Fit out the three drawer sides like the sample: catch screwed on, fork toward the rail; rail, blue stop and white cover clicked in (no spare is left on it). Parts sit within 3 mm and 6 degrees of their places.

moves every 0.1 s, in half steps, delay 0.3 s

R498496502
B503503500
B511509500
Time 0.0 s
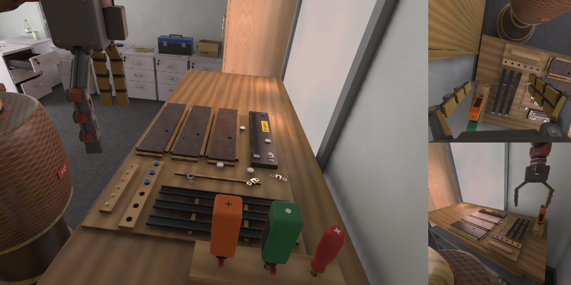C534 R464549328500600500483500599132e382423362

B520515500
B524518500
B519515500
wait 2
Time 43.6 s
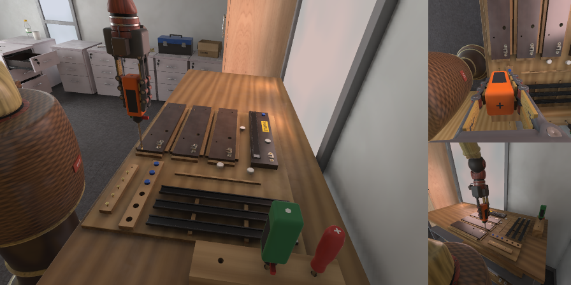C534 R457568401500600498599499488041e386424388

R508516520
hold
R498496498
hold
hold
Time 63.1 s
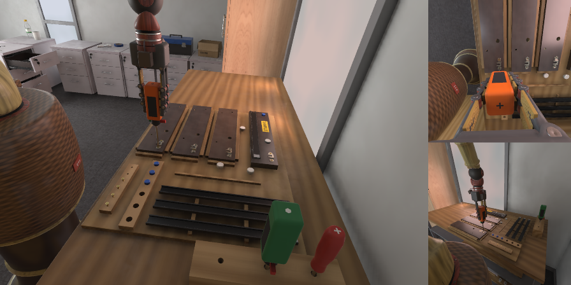C534 R463577408500600499599500490041e398428391

R497514497
hold
R497514497
hold
R495514497
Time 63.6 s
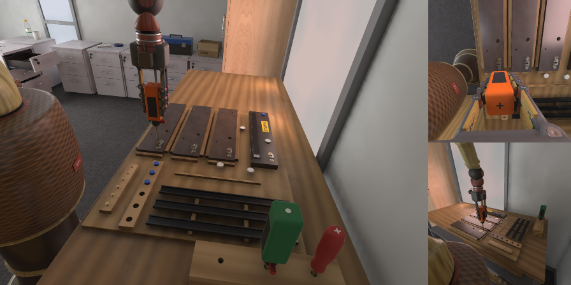C534 R463578408500600499599500490041e398428391

R495516497
hold
hold
R497516497
hold
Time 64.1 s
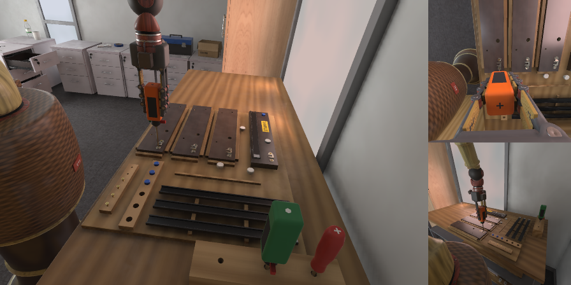C534 R463578408500600499600500491041e398428391

hold
hold
R495498497
R496482499
R496468507
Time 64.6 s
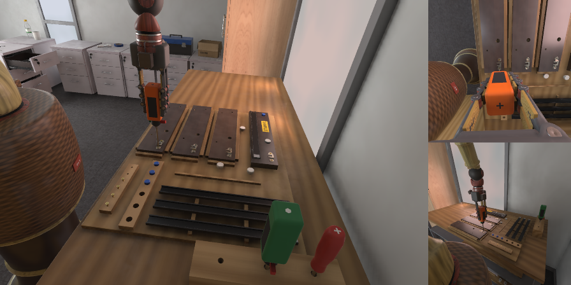C534 R463578408500600499600500491041e399428392

R500464518
R501474531
R504488540
R504504536500500500500
R505512524
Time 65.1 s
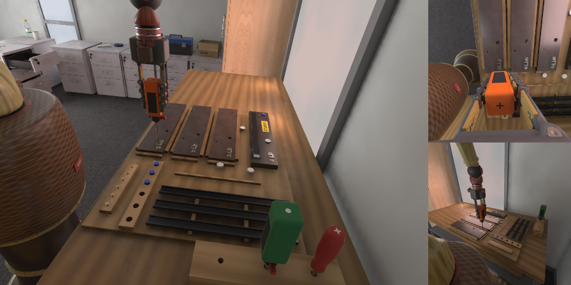C534 R463573410501600499599499489041e395426392

R500514510
R500506502
R497502497
R497502495
R498504498
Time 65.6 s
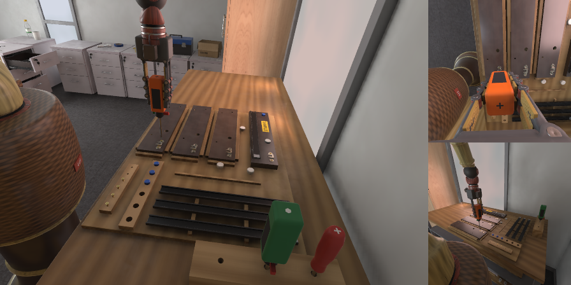C534 R465576417500600499599499489041e398428395

R498506498
hold
R498500498
R498502498
R498506498
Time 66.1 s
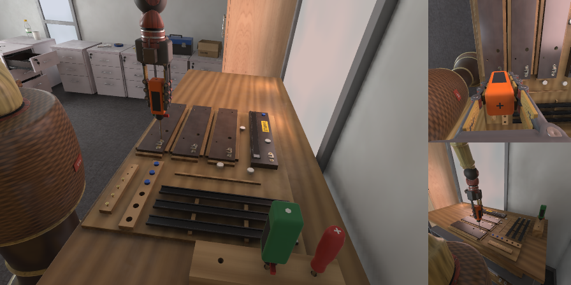C534 R464577417500600499599500489041e399428395

R497510497
R497514497
hold
R497516497
hold
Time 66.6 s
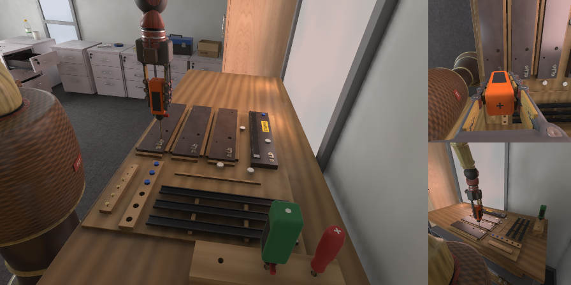C534 R464577417500600499599500489041e399429395

hold
R495516495
R495518495
hold
hold
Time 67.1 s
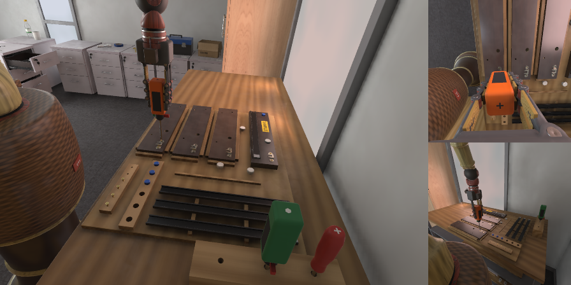C534 R464578417500600499599500490041e400429395

R495518497
hold
hold
hold
hold
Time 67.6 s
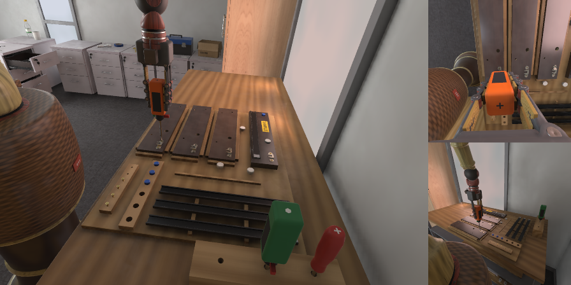C534 R464578417500600499600500490041e400429395

R495496497
R493474492
R489450477
R480438453
R468450421
